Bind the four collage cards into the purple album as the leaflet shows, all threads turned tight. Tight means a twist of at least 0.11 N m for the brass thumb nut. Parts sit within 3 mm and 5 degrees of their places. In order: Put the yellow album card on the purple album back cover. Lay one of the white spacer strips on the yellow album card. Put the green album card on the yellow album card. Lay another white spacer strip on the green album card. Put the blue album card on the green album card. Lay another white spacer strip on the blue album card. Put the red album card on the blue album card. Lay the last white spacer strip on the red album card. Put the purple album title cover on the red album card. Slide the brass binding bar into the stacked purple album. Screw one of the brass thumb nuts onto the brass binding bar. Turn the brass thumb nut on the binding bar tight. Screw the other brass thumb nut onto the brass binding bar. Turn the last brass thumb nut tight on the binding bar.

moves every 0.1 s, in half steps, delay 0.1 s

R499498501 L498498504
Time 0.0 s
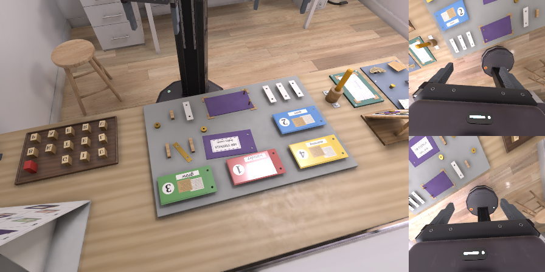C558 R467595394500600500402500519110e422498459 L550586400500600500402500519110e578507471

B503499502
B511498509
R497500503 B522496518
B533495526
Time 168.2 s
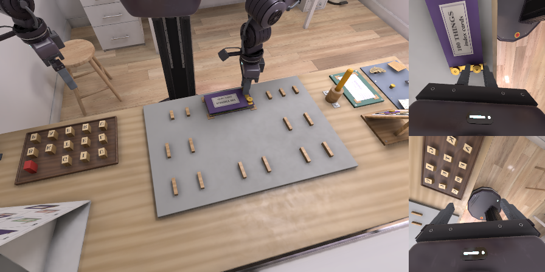C558 R396619375500600500433500575110e343536423 L535651392500600500487500599030e594559429

L500500503500382500500
L501500501500382500500e497500494
L501500501500382500500
L500500503500384500500
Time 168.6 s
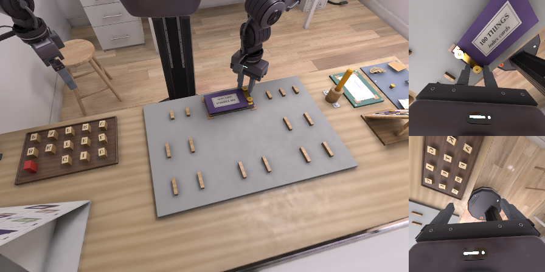C558 R396619375500600500433500574110e343535423 L535651392500600500415500552030e594559429

L500498503501384501500
Re503498497 L500498503499392501484e500496500
L500500503500432500500
L500498500500476500500
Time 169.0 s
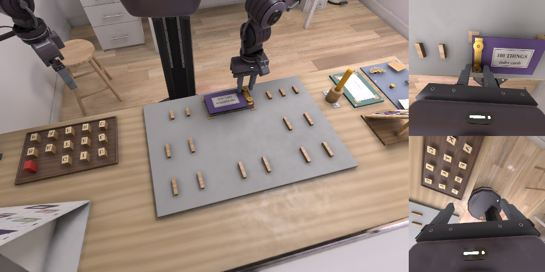C558 R396619375500600500433500575110e343535423 L535651392500600500403500474030e594560429

hold
hold
hold
L499498501500508500500
L499498501500550500500
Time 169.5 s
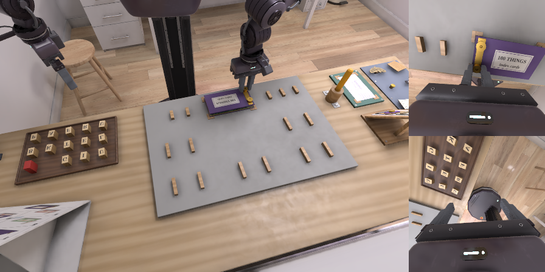C558 R396619375500600500433500575110e343535423 L535651392500600500405500470019e594559428

L500498503500594500500
L500498503500612500500
L500498503500616500500
L500498503500616500500e497494494
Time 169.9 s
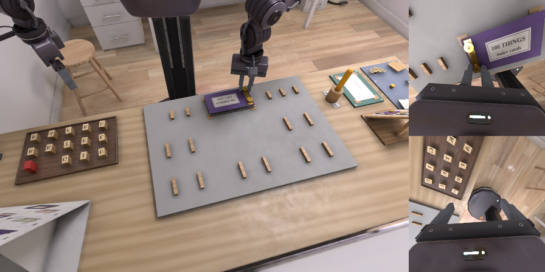C558 R396619375500600500433500575110e343535423 L535651392500600500407500538019e594560429

L499498501500616500500
L500498500500618500500
L501500501499618501500
L500498503499616501500e499494501
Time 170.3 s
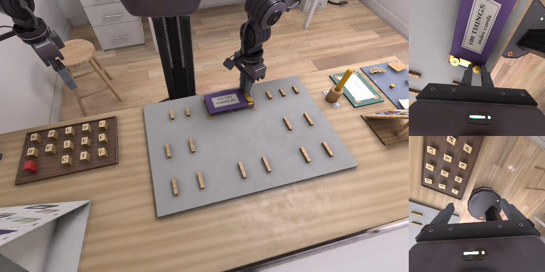C558 R396619375500600500433500575110e343535423 L535651392500600500471500596019e594559429

L500498503499616499500
L499498501499618499500
L499498501500618500500
L500498500500616500500
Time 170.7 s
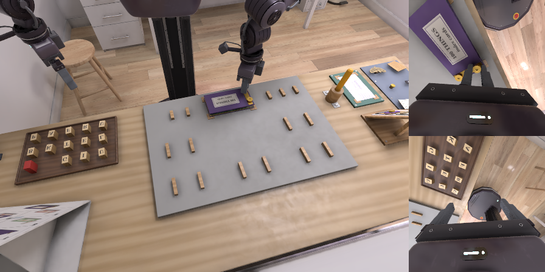C558 R396619375500600500433500575110e343535423 L535651392500600500556500583019e594559428

L501498501500616500500e499492496
L500498503500616500500
L499498501500618500500
L499498501499618501500
